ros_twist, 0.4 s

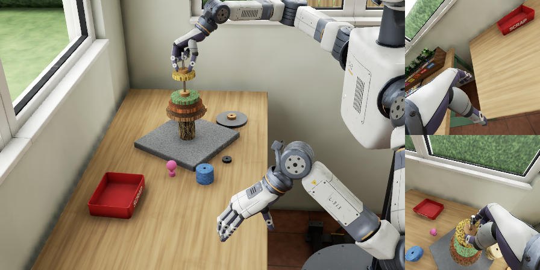R 592 -353 295, 11 46 -88, 97 -23 0, 15, tips 15 26 124, 15 68 125, 7 44 66, -10 40 59, -21 40 53. L 492 320 161, 0 0 -100, -100 0 0, 96, tips 15 12 123, 21 -106 124, 4 -106 125, -13 -107 122, -28 -104 102. Base. Camera 658 1204 958, -7 -86 -51, -99 10 -3

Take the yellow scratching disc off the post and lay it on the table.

right_twist: {linear: {x: 0.000, y: 0.000, z: 0.188}, angular: {x: 0.00, y: 0.00, z: 0.00}}
right_gripper: {position: 0.000}
right_thumb: {thumb_x: 0.000, thumb_y: 0.000, thumb_z: 0.000}
right_index: {index_x: 0.000, index_y: 0.000, index_z: 0.000}
right_middle: {middle_x: 0.000, middle_y: 0.003, middle_z: -0.005}
right_ring: {ring_x: 0.000, ring_y: 0.000, ring_z: 0.000}
right_little: {little_x: -0.001, little_y: 0.001, little_z: -0.003}
left_twist: {linear: {x: 0.000, y: 0.000, z: 0.000}, angular: {x: 0.00, y: 0.00, z: 0.00}}
left_gripper: {position: 0.096}
left_thumb: {thumb_x: 0.000, thumb_y: 0.000, thumb_z: 0.000}
left_index: {index_x: 0.000, index_y: 0.000, index_z: 0.000}
left_middle: {middle_x: 0.000, middle_y: 0.000, middle_z: 0.000}
left_ring: {ring_x: 0.000, ring_y: 0.000, ring_z: 0.000}
left_little: {little_x: 0.000, little_y: 0.000, little_z: 0.000}
cmd_vel: {linear: {x: 0.000, y: 0.000}, angular: {z: 0.000}}
